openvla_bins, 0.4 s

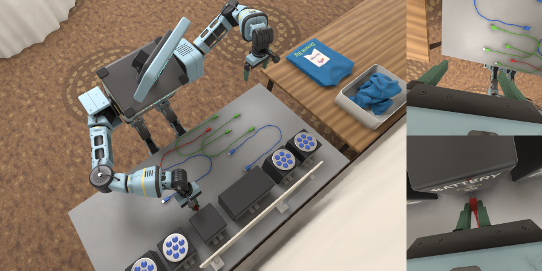R -39 332 1160, 29 71 64, -79 55 -25, 15. L 251 -305 1192, 5 47 88, -79 55 -26, 110. Base. Camera 1233, -4 -47 -88

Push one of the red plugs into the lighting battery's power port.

133 135 125 128 128 128 0 128 128 128 128 128 128 255 128 128 128
